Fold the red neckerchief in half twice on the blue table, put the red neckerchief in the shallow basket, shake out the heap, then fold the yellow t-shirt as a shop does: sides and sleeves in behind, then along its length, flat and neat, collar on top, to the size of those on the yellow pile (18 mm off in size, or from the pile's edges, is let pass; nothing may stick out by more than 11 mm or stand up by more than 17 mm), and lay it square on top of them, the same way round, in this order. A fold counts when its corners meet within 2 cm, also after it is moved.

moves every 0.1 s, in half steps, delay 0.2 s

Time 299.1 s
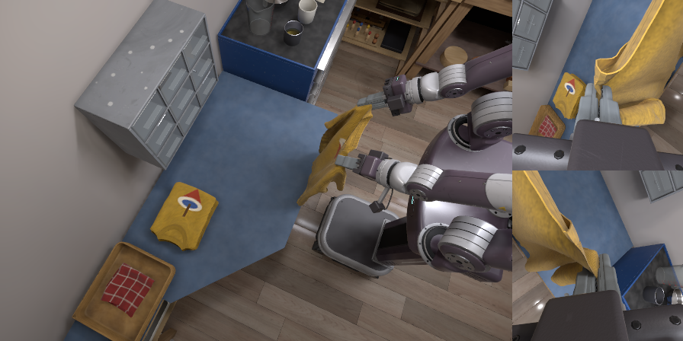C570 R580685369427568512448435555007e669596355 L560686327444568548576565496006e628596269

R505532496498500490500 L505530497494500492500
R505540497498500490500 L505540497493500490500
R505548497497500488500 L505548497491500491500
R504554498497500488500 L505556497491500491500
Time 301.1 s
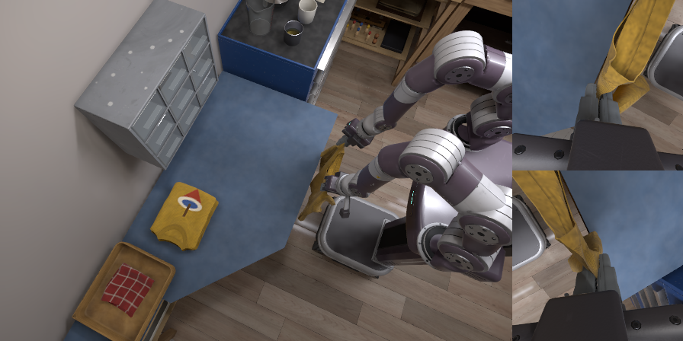C570 R583753368471596504424474560007e611630364 L563754326478595520594526480006e584630308

R502568499497500484500e453562509 L504568498490500487500e486534513
R503564501497500484500e474532506 L504564498490500487500e470558525
R504556500498500486500e469554506 L504558498490500489500e476532520
R502552499499500487500 L502552499491500491500e478550519
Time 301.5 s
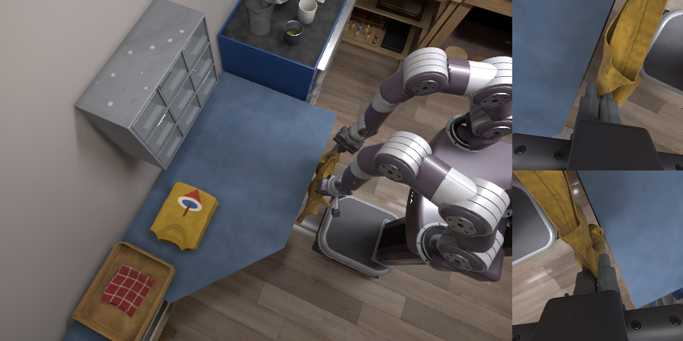C570 R583770368486599502421487560007e602643366 L564771326489599510597513478006e578643313

R502542499498500490500 L502542499492500493500
R502530499498500492500 L502530499495500494500
R502514499 L502514499
hold
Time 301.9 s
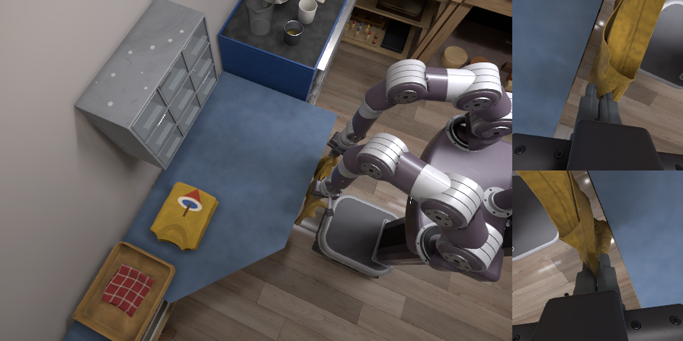C570 R583779368493600501420494560007e597652367 L564779326494600505597507478006e575653316

R502498499 L502498499500500500500
L502498499
R502498499
hold
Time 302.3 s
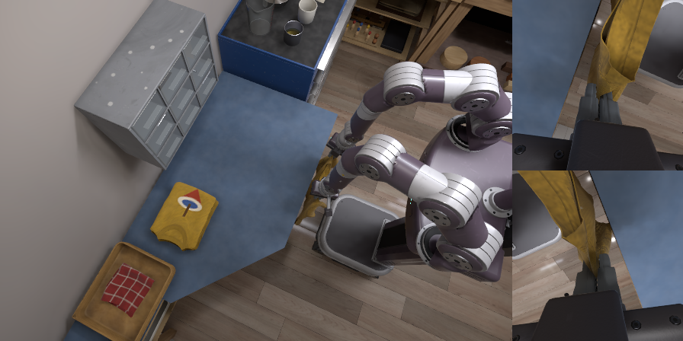C570 R583779368493600501420494560007e597653367 L563780326495600505597506478006e574653316

hold
hold
hold
hold
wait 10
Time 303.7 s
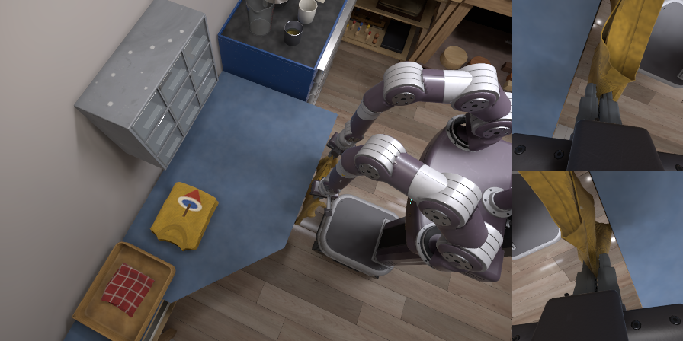C570 R583779368493600501420494560007e597653367 L563780326495600505597506478006e574653316

hold
hold
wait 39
R500508500499496498500 L499508498497502499500
R497520504500494496500 L497518499496506497500
